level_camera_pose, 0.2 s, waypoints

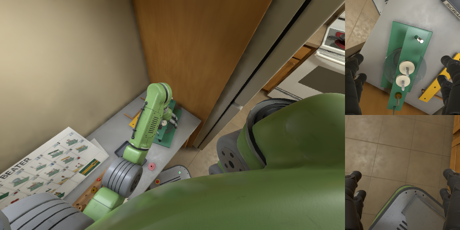R 312 1095 -168, 37 88 -29, -49 -8 -87, 126, tips 18 -74 147, 18 74 147, -18 74 147, -18 -74 147. L -50 586 285, 0 100 0, -100 0 10, 125, tips 19 70 147, 18 -71 147, -18 -71 147, -18 71 147. Base. Head -20 60. Camera 1661, 0 87 50, 100 0 0
R578774208537588471451492413126t500500500i500500500m500500500r500500500 L488646321500600500400500510125t500500500i500500500m500500500r500500500 B500500500 E500500

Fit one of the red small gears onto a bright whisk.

L477647321500600500400500493106t500490499i500510500m500511499r500490499
